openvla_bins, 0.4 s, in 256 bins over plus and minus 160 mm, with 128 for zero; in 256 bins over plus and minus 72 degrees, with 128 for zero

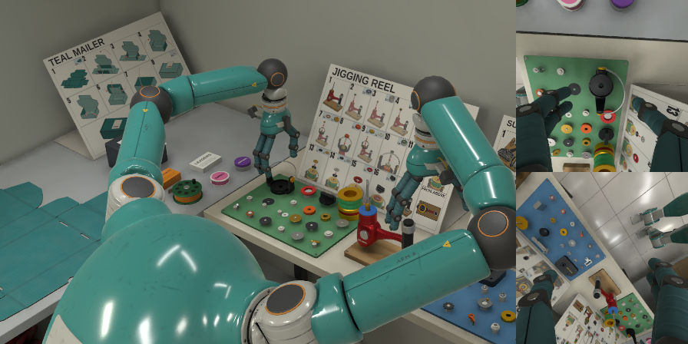R 314 72 1572, 8 85 52, -97 19 -16, 126, tips 0 -75 146, 12 74 147, -12 74 147. L 52 -27 2109, 8 85 52, 69 -42 59, 87, tips 0 53 145, 12 -51 147, -12 -51 147. Base. Camera 1153, -8 -85 -52

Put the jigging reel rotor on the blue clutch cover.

128 128 128 128 128 128 255 128 128 128 128 128 128 128 128 128 129 149 140 128 128 128 177 128 128 128 128 128 128 128 128 128 128 128 128
